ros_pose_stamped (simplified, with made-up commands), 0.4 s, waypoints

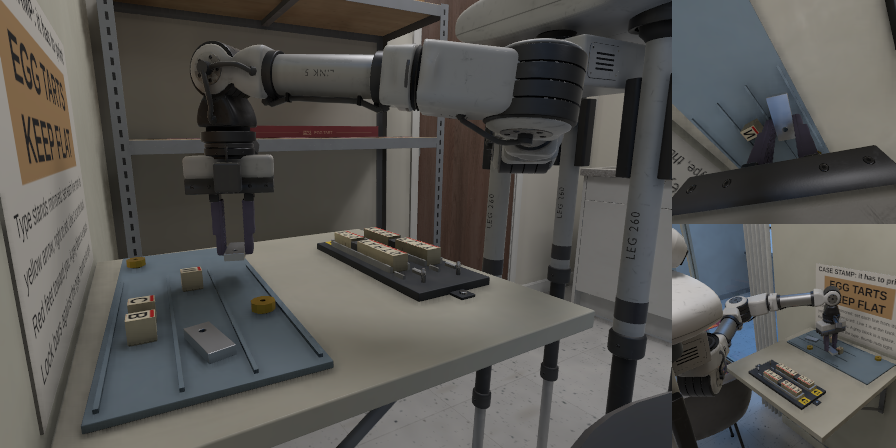R 791 -18 61, 1 0 -100, -94 34 -1, 25. Base. Camera 913 515 194, -45 -87 -20, -88 47 -2
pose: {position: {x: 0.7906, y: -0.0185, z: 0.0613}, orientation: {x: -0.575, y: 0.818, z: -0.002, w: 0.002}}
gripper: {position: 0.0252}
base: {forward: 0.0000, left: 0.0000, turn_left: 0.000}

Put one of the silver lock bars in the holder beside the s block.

pose: {position: {x: 0.6639, y: 0.0603, z: 0.0678}, orientation: {x: -0.655, y: 0.756, z: -0.001, w: 0.003}}
gripper: {position: 0.0139}
base: {forward: 0.0000, left: -0.0002, turn_left: 0.000}
